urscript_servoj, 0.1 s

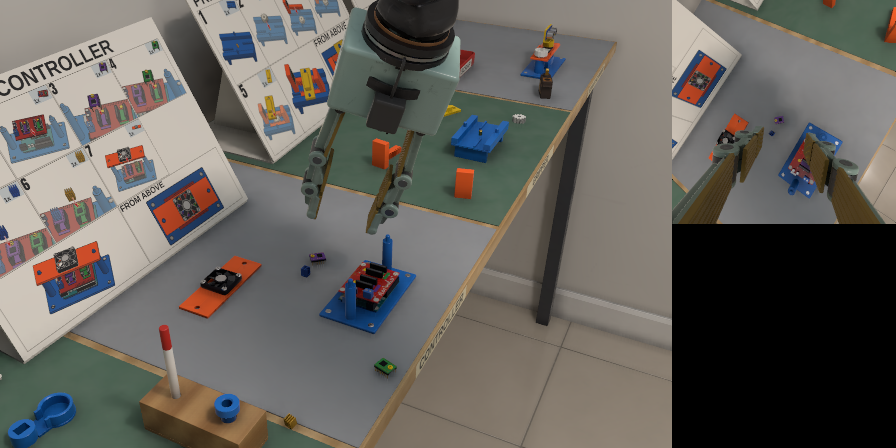R joints 19 54 79 1 27 49, 1020 -332 116, 33 -11 -94, -88 -39 -27, 63. Torso joints 197. Camera 661 365 587, 40 -74 -54, -88 -47 -1
servoj([0.3244, 0.9458, 1.3712, 0.0105, 0.4726, 0.8582])
rq_move(164)
set_torso([0.197])

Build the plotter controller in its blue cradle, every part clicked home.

servoj([0.3247, 1.0364, 1.1705, 0.0043, 0.6722, 0.6800])
